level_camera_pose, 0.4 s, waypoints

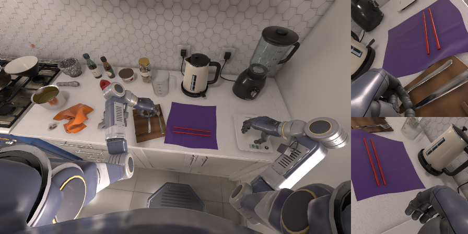R 325 529 240, 0 100 0, -57 0 82, 45, tips 15 17 124, 21 77 125, 4 77 125, -12 78 122, -28 80 109. L -145 621 402, 0 100 0, -97 0 -23, 0, tips 18 -37 106, 19 -52 108, 6 -44 65, -10 -42 58, -22 -41 52. Base. Head 6 57. Camera 1095, 0 84 54, 100 0 0
R581632310500600500443500582045t500500500i500500500m500500500r500500500l500500500 L464655351500600500403500477000t500500500i500500500m500500500r500500500l500500500 B500500500 E500500

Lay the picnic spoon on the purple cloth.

R581632310500600500443500582044r500501500l500501500 L469651349500600500407500464000t500497498i500503499l501501499
